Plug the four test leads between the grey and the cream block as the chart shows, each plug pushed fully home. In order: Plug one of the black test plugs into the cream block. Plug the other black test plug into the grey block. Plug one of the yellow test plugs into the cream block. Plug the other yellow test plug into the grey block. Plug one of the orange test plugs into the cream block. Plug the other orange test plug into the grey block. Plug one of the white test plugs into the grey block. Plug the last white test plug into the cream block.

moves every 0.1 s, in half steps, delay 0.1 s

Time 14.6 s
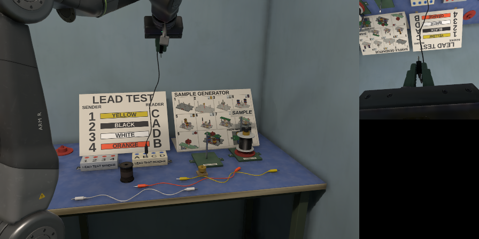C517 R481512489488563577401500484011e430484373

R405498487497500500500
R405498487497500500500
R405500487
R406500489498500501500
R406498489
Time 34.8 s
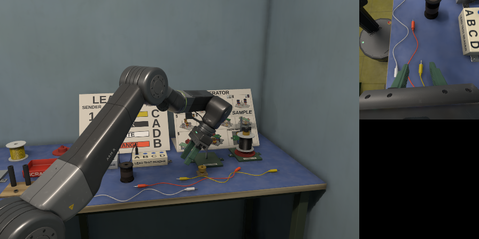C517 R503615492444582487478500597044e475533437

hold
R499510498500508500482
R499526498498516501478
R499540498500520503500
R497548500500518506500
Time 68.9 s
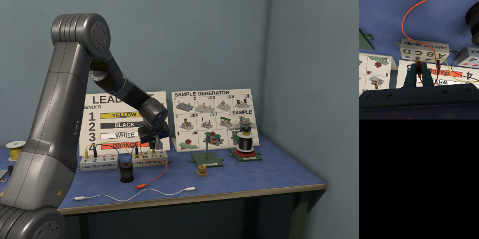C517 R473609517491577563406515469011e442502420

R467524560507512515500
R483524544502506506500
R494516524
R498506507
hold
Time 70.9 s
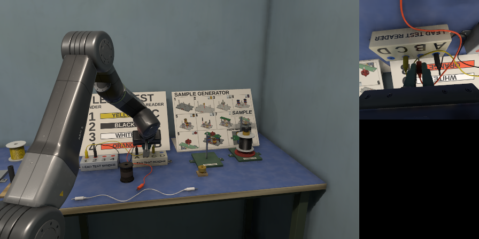C517 R463618534489570570401499484011e442511431

R487498509
R487496509
R490496503
R496496498
R503492492
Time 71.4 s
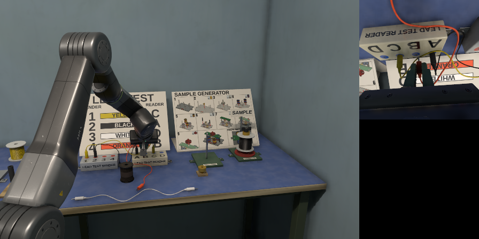C517 R460618536489570570401500485011e440511433

R508488488
R510486487
R508488488
R503492492
hold
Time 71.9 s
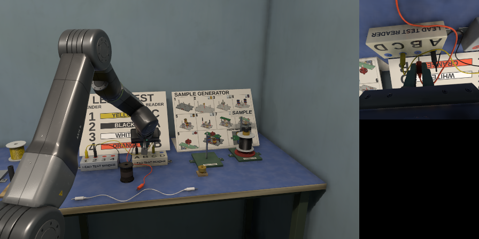C517 R462616534489570570401500484011e440510430

hold
R500506497499500498500
R500514497
R500516497
R500516497
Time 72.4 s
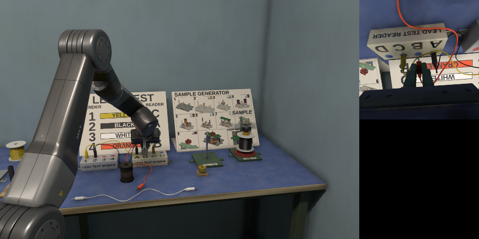C517 R462617534489571570401500484011e440510431

R500516497497500500500
R500518497
R500524497
R500524497497500500500
R500524497
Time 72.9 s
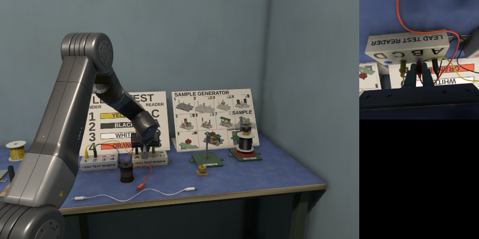C517 R462621534489571570401500485011e441512433

R500514497
R500504497497500500500
R499496496500500500500
R499494496
hold
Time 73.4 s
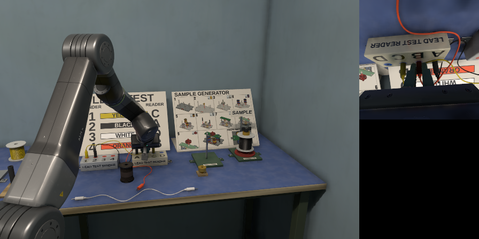C517 R462622534489571570401500484011e441512433

hold
R500494497500500500512
hold
hold
hold
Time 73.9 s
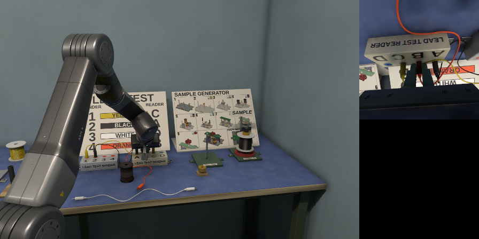C517 R462622534489571569401500485011e441512433

hold
hold
R502490487
R505474472
R506456452496502501500
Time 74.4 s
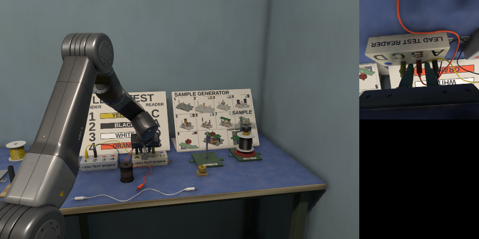C517 R462622534489571570401500484023e441511432

R508442430484506503500
R507448423470510505500
R505468429456514507500
R505486435447518506500
R505492438444520506500
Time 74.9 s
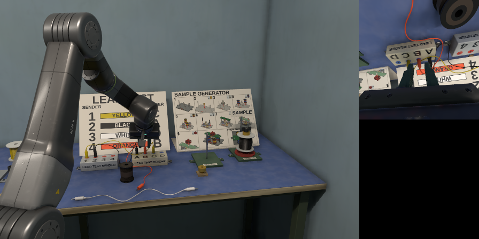C517 R464609516490584554401494492023e437501419

R502496438444522506500
R502502438446520507500
R502510438444520509500
R500518436443520507500
R498526436443518507500
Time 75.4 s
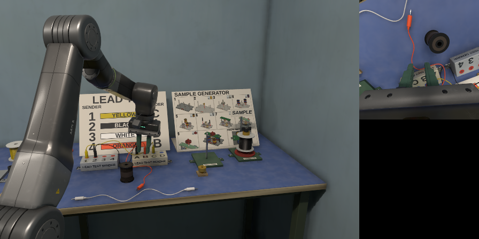C517 R464609499490599506402489516023e437503423

R498532436444518509500
R499536438448518507500
R500532442450518506500
R498526452458514507500
R497520466470510505500
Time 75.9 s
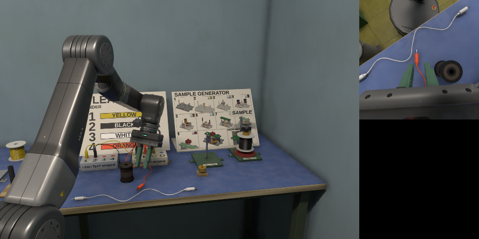C517 R464618482480589460407496537023e441515436

R499510477483506502500
hold
R500498497498500501500
hold
R500500497
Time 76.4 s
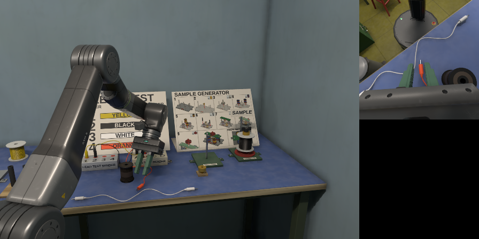C517 R464621478476582448409500542023e443519440

hold
R500502497
R502514499497500500500
R500528497494500502500
R499538498491500505500
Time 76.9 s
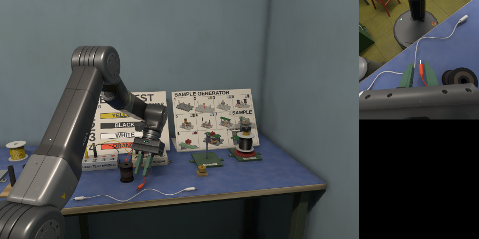C517 R464622477476581447409500542023e444521441

R500542497490500503500
R500536497491500502500
R500526497494500502500
R500514497
R500506497
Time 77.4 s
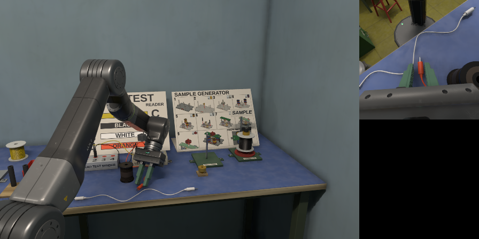C517 R464632477473576441409501542023e446530448

hold
hold
R502498499500500500477
hold
hold
hold
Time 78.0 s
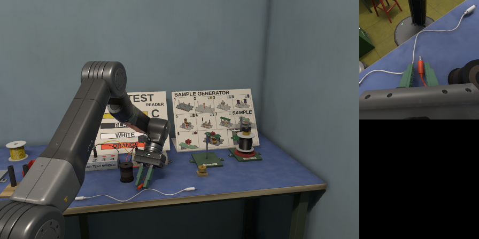C517 R464633477473576440409501542018e446530448

hold
hold
R500476500506498500500
R500452503516494500500
R499434514528488499500
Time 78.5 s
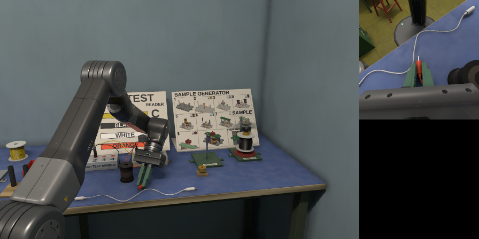C517 R464632478473576441409500541011e446529447

R498430528538484499500
R496446548547482499500
R494466561551480498500
R492476565554478498500
R490478564554478498500
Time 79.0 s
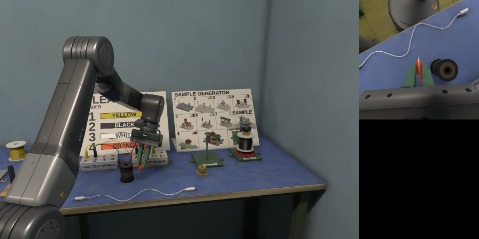C517 R463617488481594471404488525011e440513434

R483480563554480498500
R473482558554480498500
R462484554554480498500
R451486550555478500500
R439488545555478500500
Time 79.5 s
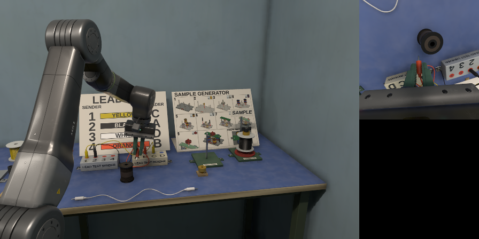C517 R457612506484597517401485497011e435504424

R430490542554480498500
R425490538554480498500
R424494537552478500500
R430508542543482500500
R442520550531488499500
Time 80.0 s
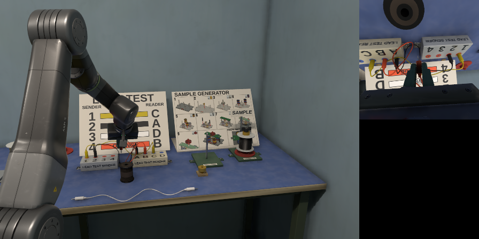C517 R438610518478577559405495470011e430499418

R458526547517494501500
R476524534507498502500
R490512516
R497502503
hold
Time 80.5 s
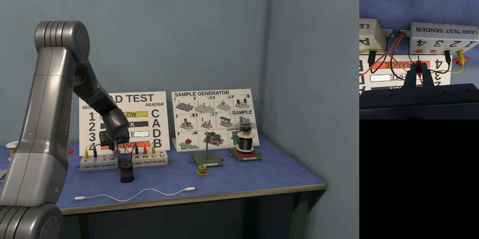C517 R428615529474568569406500465011e429505427

hold
hold
R497508497
R497516497
R499518496
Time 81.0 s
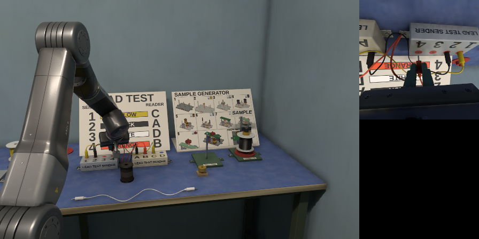C517 R428617529474568569406500465011e429506427

R500514497
R500514497
R500518497
R500524497497498500500
R500526497
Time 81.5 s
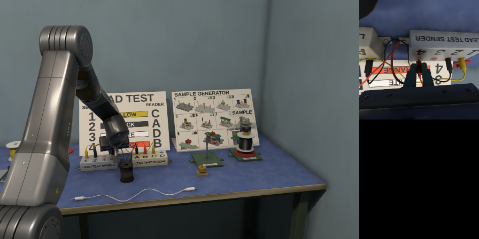C517 R428621529474567570406500465011e430508430

R500524497496500498500
hold
R500506497497500500500
R500498497500500500500
R500496497
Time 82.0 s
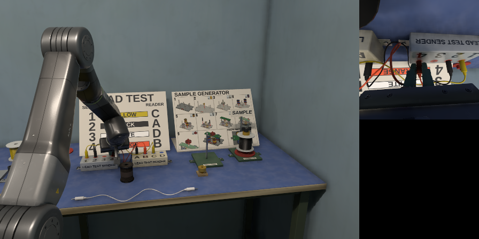C517 R428622529474567569407500464011e430508431

hold
hold
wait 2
R500494497
hold
hold
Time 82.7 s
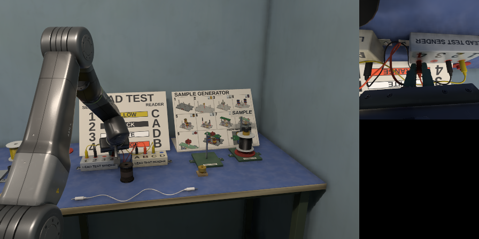C517 R428622529474567569407500464011e430508431

R500494497501500502512
hold
hold
R500496494500500500500
R505492488
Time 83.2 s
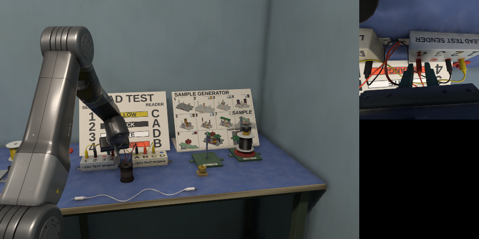C517 R428621529473567569407500464023e430508430

R509476474
R514458451497504503500
R517446430490512506500
R508452424479520513500
R495470433469530519500
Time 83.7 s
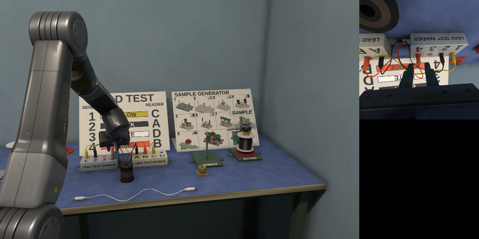C517 R431612517475570567405495471023e430500420

R487486442463538521500
R484490445462540520500
R483492443462538520500
R484494445461538523500
R484496445461538523500
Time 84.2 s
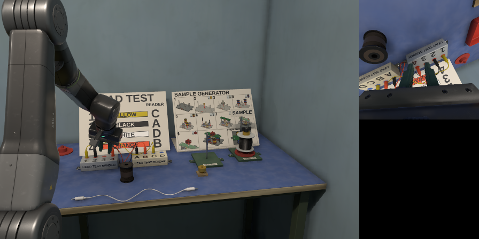C517 R427608501480586547405471511023e424493408

R484500445463538521500
R483502443463538521500
R483506443461538523500
R483512443461538523500
R483516443461538523500
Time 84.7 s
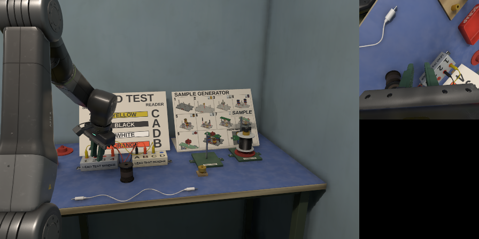C517 R422609486474594523424465555023e423492404

R483518443461538523500
R484522445463538521500
R483526443463538521500
R483526443464538523500
R486524446464536523500
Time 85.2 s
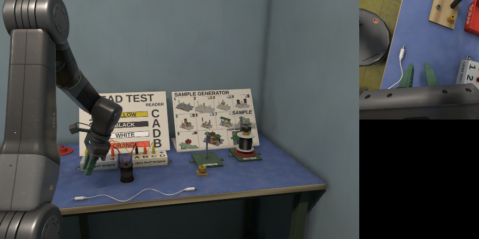C517 R417615470458591502458479588023e425493407

R487522451467534520500
R487518461472528516500
R491512471479520513500
R494506481488510508500
R498502491497504503500
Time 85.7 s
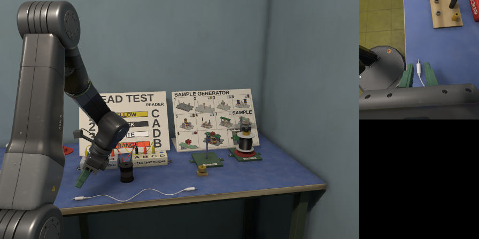C517 R414620460444583493485498599023e428496412

hold
hold
R502498499
hold
R502500499
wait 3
R500514500498500504500
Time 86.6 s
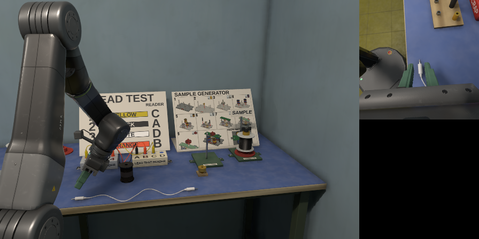C517 R414621459443582492486500599023e429496413

R500530500498500507500
R500540500498500510500
R499542498498500510500
R500538497499498508500
R500528497499498508500
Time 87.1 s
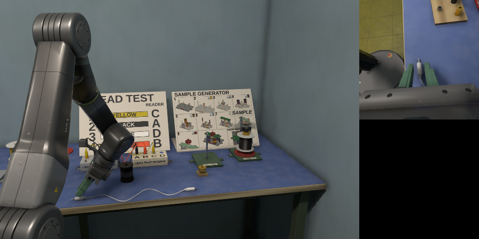C517 R414629460438578491486501599023e432502422

R499514498
R499504498
R500500497
hold
R500498497500500500477
hold
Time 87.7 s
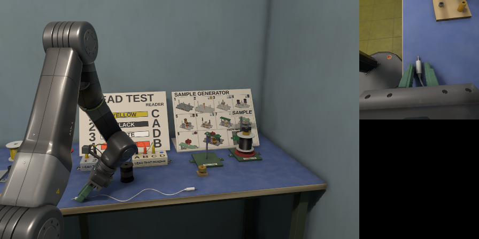C517 R414633460435575490485500599023e434505427

hold
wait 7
R500500497
hold
hold
R500478497505498496500
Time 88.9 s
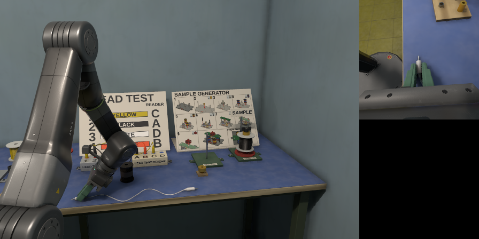C517 R414633460435575490485500599011e434505427

R502450499510492494500
R508422503516484491500
R520410511522478486500
R547426530531472481500
R573450548537466479500
